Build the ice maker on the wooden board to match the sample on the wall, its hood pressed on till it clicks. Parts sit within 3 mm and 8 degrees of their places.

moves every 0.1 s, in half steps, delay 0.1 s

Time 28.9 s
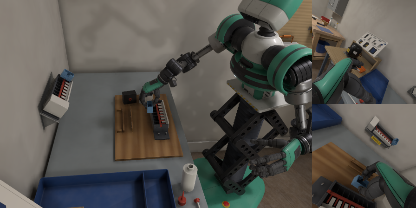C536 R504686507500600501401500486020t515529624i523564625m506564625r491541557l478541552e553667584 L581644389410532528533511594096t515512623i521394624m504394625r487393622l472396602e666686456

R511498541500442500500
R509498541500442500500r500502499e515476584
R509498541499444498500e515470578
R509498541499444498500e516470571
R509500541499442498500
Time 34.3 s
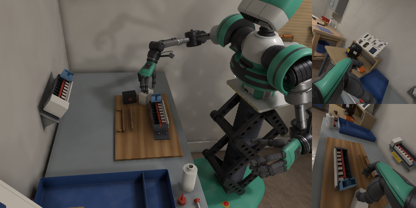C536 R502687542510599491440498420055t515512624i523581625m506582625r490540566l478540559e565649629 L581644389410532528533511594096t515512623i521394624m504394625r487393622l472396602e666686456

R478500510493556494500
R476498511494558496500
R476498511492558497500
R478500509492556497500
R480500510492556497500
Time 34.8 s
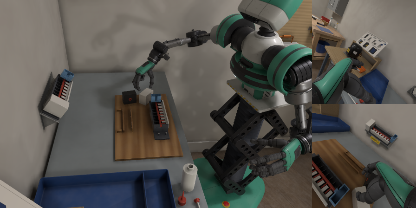C536 R495687545506598480408498462055t515512624i523581625m506582625r490540566l479539560e567649631 L581644389410532528533511594096t515512623i521394624m504394625r487393622l472396602e666686456

R478500510492558497500
R478500510491558499500
R478500509492558501500
R479500508492558501500
R479500508492556501500
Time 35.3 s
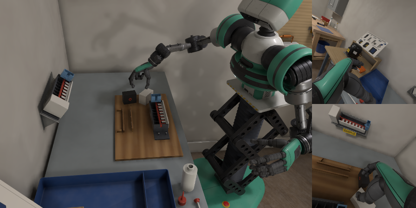C536 R489687547494596472401499515055t515512624i523581625m506582625r490540566l479539560e567656626 L581644390410532528533512594096t515512623i521394624m504394625r487393622l472396602e666686456

R480500510492556501500e483526461
R479502508493558503500e481524456
R479502508495558504500
R481500505495556504500
R481500505493556505500
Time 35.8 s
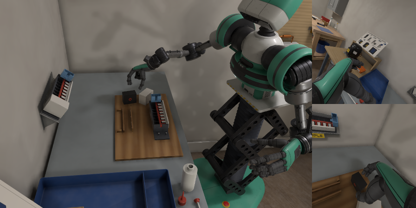C536 R482686550475593473427499568055t515512624i523581625m506582625r490540566l479539560e562665611 L581644389410532528533512594096t515512623i521394624m504394625r487393622l472396602e666686456

R479500506494558507500
R481504505496554506500
R484514504498546505500
R488524502499534503500
R492526501499520503500
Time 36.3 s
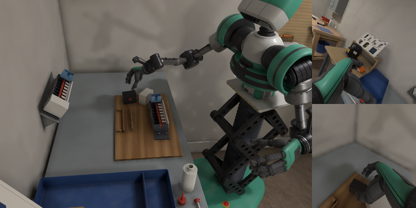C536 R477688551461591484462500592055t515512624i523581625m506582625r490540566l479539560e559669599 L581644389410532528533511594096t515512623i521394624m504394625r487393622l472396602e666686456

R496524501501508502500e500502494
R500518500500502500500e499500503
R500508500
hold
hold
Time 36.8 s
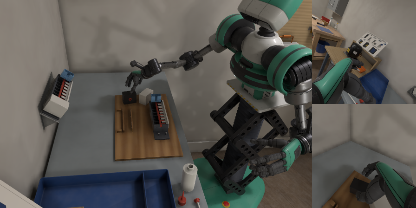C536 R476693551459590486468500595055t515512624i523581625m506582625r490540566l479539560e558670596 L581644389410532528533511594096t515512623i521394624m504394625r487393622l472396602e666686456

hold
R500520500501500497500
R499538496500500496500
R499536496
R499524498t500503500i500497500m500497500
R500514500t500505500i500495500m500495500
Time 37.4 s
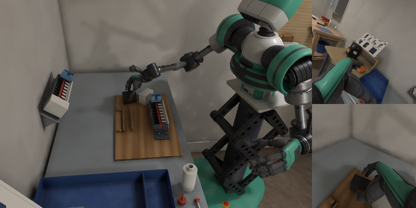C536 R476699551461591486468500595055t515512624i523581625m506582625r490540566l479539560e559671595 L581644389410532528533511594096t515512623i521394624m504394625r487393622l472396602e666686456

R501508502t500505500
Rt500504500i500495500m500495500
R500500500t500504500i500495500m500495500
Ri500495500m500495500
Rt500504500i500495500m500495500
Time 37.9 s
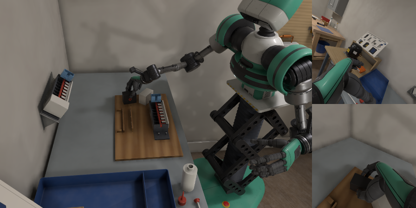C536 R476701551461591486468500595041t515518624i523574625m506574625r490540566l479539560e560672595 L581644389410532528533511594096t515512623i521394624m504394625r487393622l472396602e666686456

Rt500504500i500495500m500495500
Rt500504500i500495500m500495500
Rt500504499i500498499m500498499
Rt501516497i499493498m500494497r500501498l500501498
R500496500t502526493i499489497m499489496r500500497l501500497
R500486500t503528492i499487497m499488496
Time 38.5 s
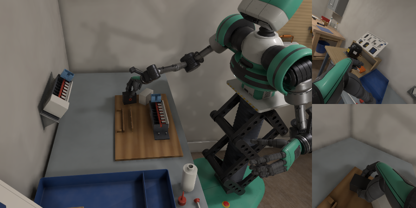C536 R476701551461591486468500595033t515522624i523570625m506570625r490541564l479540558e560672595 L581644389410532528533511594096t515512623i521394624m504394625r487393622l472396602e666686456

R500470500t503528491i499485496m499486495r500500497l501500498
R502442499r500500497l500500498
R504418499500498500500t503527492l500500498
R506418493500490500500r500500497l500500498e479476506
R510434486500480500500e486480514
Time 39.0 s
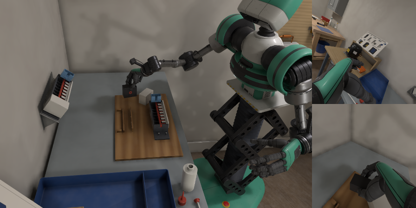C536 R476685550461591485465500594032t515522624i524570625m506570625r491540560l479539555e556668595 L581644389410532528533512594096t515512623i521394624m504394625r487393622l472396602e666686456

R517462472500466500500r500501497l500501498e500490522
R523484464500454500500
R525496458500446500500
R526498456500442500500m500486495r499501498l500501498
R525498454500442500500
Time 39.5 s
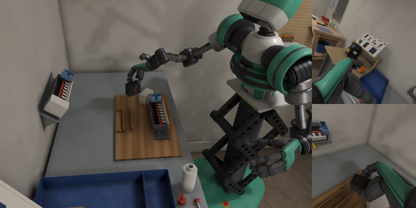C536 R482680541469591472433500574032t515522624i524570625m506570625r491541558l479540553e558667601 L581644389410532528533511594096t515512623i521394624m504394625r487393622l472396602e666686456

R527500453500442500500e511490534
R527500453500442500500e508488533
R525498454500442500500i498485496r500502499l500501500e506488528
R525496452498442501500e504488522
R525498452498442501500
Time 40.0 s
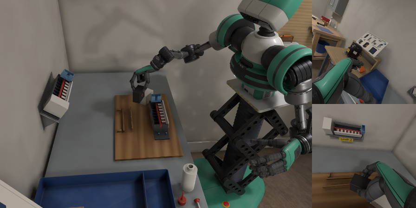C536 R490680528489591461404500528032t515522624i524569625m507570625r490542556l478542551e560665610 L581644389410532528533511594096t515512623i521394624m504394625r487393622l472396602e666686456

R525500452500442500500
R525498452500442500500
R525498452498442501500
R524498450498442501500
R524498450500442500500
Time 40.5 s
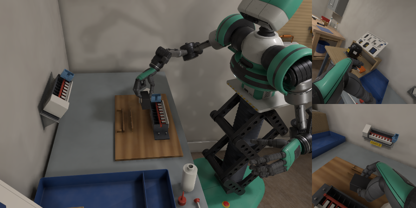C536 R498681515511591460403500474032t515522624i524569625m507570625r490543556l478542551e559662611 L581644389410532528533511594096t515512623i521394624m504394625r487393622l472396602e666686456

R524496450500442500500
R523496448497442499500
R525498448497442499500
R525498448500442500500
R525498448500444500500
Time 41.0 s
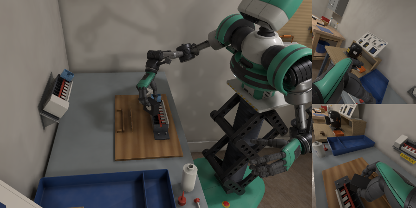C536 R506680500532591473436500424032t515522624i524569625m507570625r490543556l478542551e551660600 L581644389410532528533511594096t515512623i521394624m504394625r487393622l472396602e666686456

R527498447500444500500
R528498449500442500500
R528498449500442500500
R528498449498444501500
R528504451498448501500
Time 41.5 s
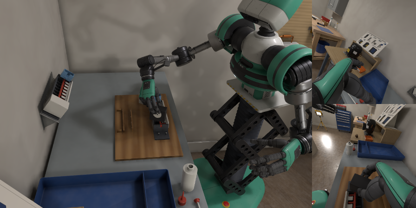C536 R514680488541591491479500402032t515522624i524569625m507570625r490543556l478542551e545658584 L581644389410532528533511594096t515512623i521394624m504394625r487393622l472396602e666686456

R526514456500452500500
R516536468500466500500
R508556482501480502500
R504550494
R502530499
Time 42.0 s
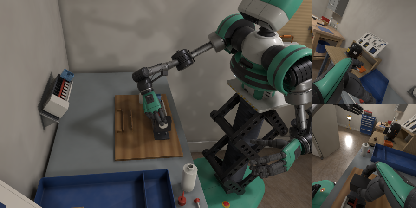C536 R518690480541591505512500401032t515522624i524569625m507570625r490543556l478542551e544654566 L581644389410532528533511594096t515512623i521394624m504394625r487393622l472396602e666686456

R500514500t504528491
R500506500500500500500
hold
R500500500
hold
hold
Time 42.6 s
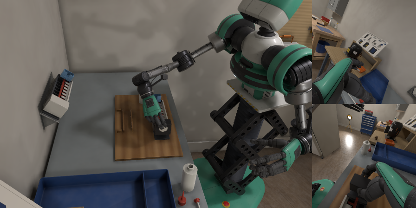C536 R519693480541591505512500401032t516522624i524569625m507569625r490543556l478542551e545656566 L581644389410532528533511594096t515512623i521394624m504394625r487393622l472396602e666686456

hold
R499500503
R498504505499498498500
R498506507
R498506507497498499500
R498508505
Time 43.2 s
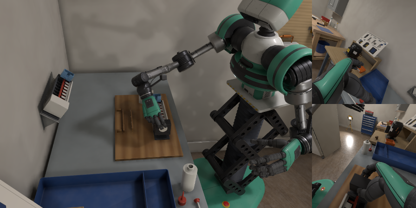C536 R518694481542591505513499401032t516522624i524569625m507569625r490543556l478542551e545656566 L581644389410532528533511594096t515512623i521394624m504394625r487393622l472396602e666686456

R499508503
R500510500500498500500
R500510500
R500510500
R500510500
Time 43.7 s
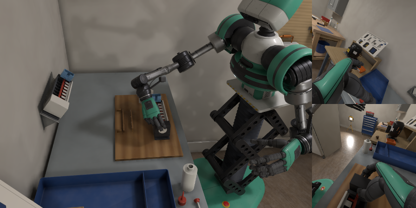C536 R518697481542590505514499401032t516522624i524570625m507569625r490543556l478542551e545657565 L581644389410532528533511594096t515512623i521394624m504394625r487393622l472396602e666686456

R500510500
R500508500
R500504500
hold
hold
Rt501520495i498489497m500491497
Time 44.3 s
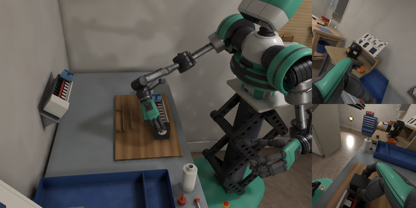C536 R518699481542590505514499401033t516522624i523570625m507570625r490543556l478542551e546657565 L581644389410532528533511594096t515512623i521394624m504394625r487393622l472396602e666686456

Rt500506499i500497499m500497499
Rt500499500i500501500m500501500
R500498500t500499500i500501500m500501500
Rt500498500i500502500m500502500
R501492502t500498500i500502500m500502500
R501480502t500494500i500506500m500506500r500499502l500499501
R501468502t500497500i500503500m500503500r500498504l501498502
R498446511500496504500t499494500i500507500m500508500r500499503l500499502
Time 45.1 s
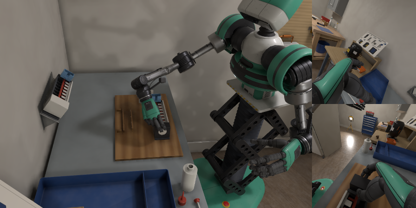C536 R518697482542590505514499401041t516518624i524574625m507574625r490543556l478542551e546657565 L581644389410532528533511594096t515512623i521394624m504394625r487393622l472396602e666686456

R495428526499492509500t499493500i500508500m500509500r500498506l501498505
R489442556496480519500r500499505l500499504e484482547
R482472588495470526500r500500504l500499502e490490568
R477490609491464531500r500500503l500500502e499498582
R476496616488460535500i500501500
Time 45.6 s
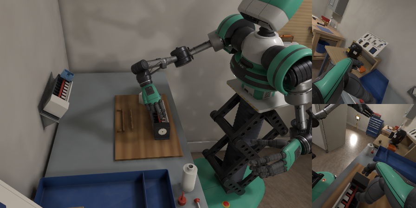C536 R515684493529596507528499404059t515510624i524584625m507584625r490541563l478539556e542653576 L581644389410532528533511594096t515512623i521394624m504394625r487393622l472396602e666686456

R475498621485458534500r500500502
R476500623482458532500r500500501l501500502
R475500625480460531500r500500501
R472500624478460532500
R472502624476458528500
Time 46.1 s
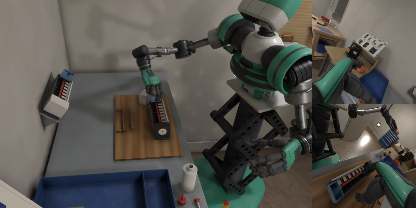C536 R506684525496600495561499421061t515509624i524584625m507585625r490541566l479539559e547654601 L581644389410532528533511594096t515512623i521394624m504394625r487393622l472396602e666686456

R473506621475460524500
R477522603477466519500
R481538580482474515500e525494538
R488540547488484509500
R493532522495492504500
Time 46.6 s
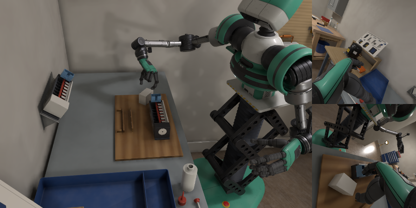C536 R499688553481593470584499445061t515509624i524584625m507585625r490540566l479539559e556651618 L581644390410532528533512594096t515512623i521394624m504394625r487393622l472396602e666686456

R498520505
R500508500
R500502500
hold
hold
hold
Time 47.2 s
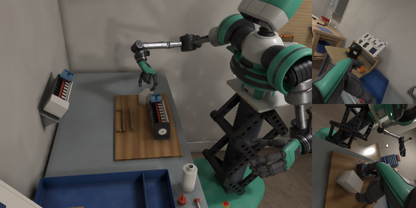C536 R498693556481592467586499448061t515509624i524584625m507585625r490540566l479539559e557652619 L581644389410532528533512594096t515512623i521394624m504394625r487393622l472396602e666686456

R502522499
R503544501
R503544501
R502530499t500503500i500497500m499497500
R500516500t500505500i500495500m499495500
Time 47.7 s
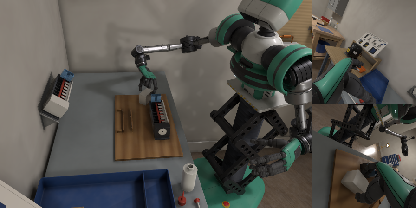C536 R499700556481592467586499448061t515509624i524584625m507585625r490540566l479539559e558654618 L581644390410532528533511594096t515512623i521394624m504394625r487393622l472396602e666686456

R500508500t500505500i500495500
Rt500505500i500495500m500495500
Rt500504500i500495500m500495500
Rt500504500i500495500m500495500
Rt500504500i500495500m500495500
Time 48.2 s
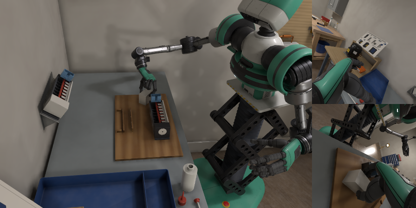C536 R499702555481592467586499448046t515516624i524577625m506577625r490540566l479539559e558655618 L581644389410532528533511594096t515512623i521394624m504394625r487393622l472396602e666686456

R500498500t500504500i500495500m500495500
Rt500499500i500499500m501500500
Rt501513498i499494499m500495498r500500499l500500499
Rt502527493i499489497m500489496r500500497l500500497
R500496500t503537489i498483496m499484495
R500486500m499484495r500500497
